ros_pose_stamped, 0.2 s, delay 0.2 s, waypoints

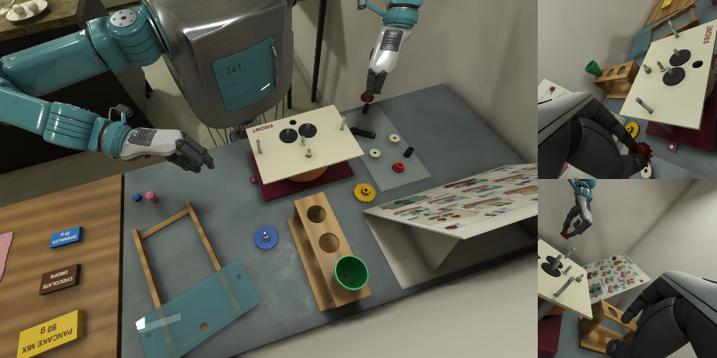R 425 -252 201, 32 38 -87, 56 66 50, 15, tips 15 26 124, 15 68 125, 7 44 74. L 446 182 180, 0 1 -100, -64 77 1, 2, tips 15 -34 124, 16 -58 125, 7 -45 64. Base. Camera 741 -244 603, -46 20 -87, 52 85 -8
right_pose: {position: {x: 0.4250, y: -0.2519, z: 0.2009}, orientation: {x: 0.333, y: 0.907, z: 0.243, w: 0.087}}
right_gripper: {position: 0.0145}
right_thumb: {thumb_x: 0.0153, thumb_y: 0.0261, thumb_z: 0.1244}
right_index: {index_x: 0.0150, index_y: 0.0675, index_z: 0.1251}
right_middle: {middle_x: 0.0066, middle_y: 0.0437, middle_z: 0.0739}
left_pose: {position: {x: 0.4464, y: 0.1824, z: 0.1804}, orientation: {x: -0.339, y: 0.941, z: 0.004, w: 0.003}}
left_gripper: {position: 0.0022}
left_thumb: {thumb_x: 0.0152, thumb_y: -0.0342, thumb_z: 0.1238}
left_index: {index_x: 0.0160, index_y: -0.0581, index_z: 0.1252}
left_middle: {middle_x: 0.0066, middle_y: -0.0446, middle_z: 0.0638}
base: {forward: 0.0000, left: 0.0000, turn_left: 0.000}

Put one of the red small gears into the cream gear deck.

right_pose: {position: {x: 0.4252, y: -0.2515, z: 0.2016}, orientation: {x: 0.333, y: 0.907, z: 0.244, w: 0.088}}
right_gripper: {position: 0.0139}
right_thumb: {thumb_x: 0.0154, thumb_y: 0.0260, thumb_z: 0.1243}
right_index: {index_x: 0.0148, index_y: 0.0675, index_z: 0.1251}
right_middle: {middle_x: 0.0066, middle_y: 0.0438, middle_z: 0.0742}
left_pose: {position: {x: 0.4379, y: 0.1291, z: 0.1886}, orientation: {x: -0.356, y: 0.934, z: 0.000, w: 0.001}}
left_gripper: {position: 0.0000}
left_thumb: {thumb_x: 0.0163, thumb_y: -0.0448, thumb_z: 0.1203}
left_index: {index_x: 0.0177, index_y: -0.0476, index_z: 0.1215}
left_middle: {middle_x: 0.0066, middle_y: -0.0450, middle_z: 0.0633}
base: {forward: -0.0005, left: 0.0002, turn_left: 0.000}
